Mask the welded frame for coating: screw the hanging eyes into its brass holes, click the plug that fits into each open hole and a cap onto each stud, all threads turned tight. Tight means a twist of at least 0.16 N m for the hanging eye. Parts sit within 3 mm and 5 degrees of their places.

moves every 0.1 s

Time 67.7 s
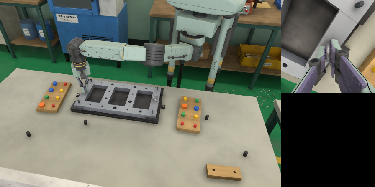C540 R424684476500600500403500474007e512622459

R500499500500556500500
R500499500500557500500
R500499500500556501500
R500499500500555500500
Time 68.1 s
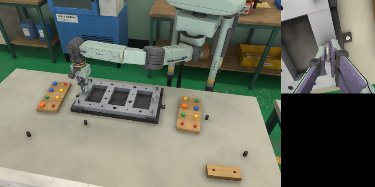C540 R424684476500600500414500551007e512626457

R500499500500557500500
R499499500500556500500
R500499500500557500500
R500499501501555500500
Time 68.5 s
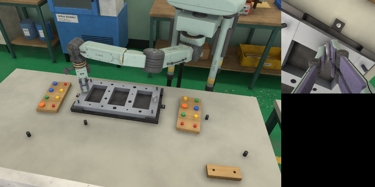C540 R424684476500600500478501598007e512629456

R500499501501557500500
R500499501500557500500
R500499500500556500500
R500499501500556500500
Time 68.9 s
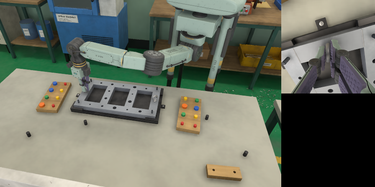C540 R424684476500600500547500589007e511632456

R500499501500557500500
R500499501500557500500
R500499501500556500500
R500499501500557500500
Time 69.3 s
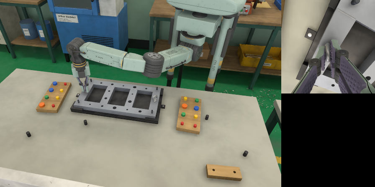C540 R424685476500600500596501527007e511634455

R500499501500555499500
R501499501500557499500
R501499501500556500500
R501499501500557500500
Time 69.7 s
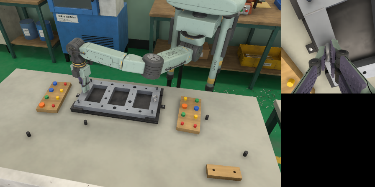C540 R423685476500600500586500449007e511636455

R501499501500556500500
R501499501500556500500
R502499501500553500500
R501499501500534500500
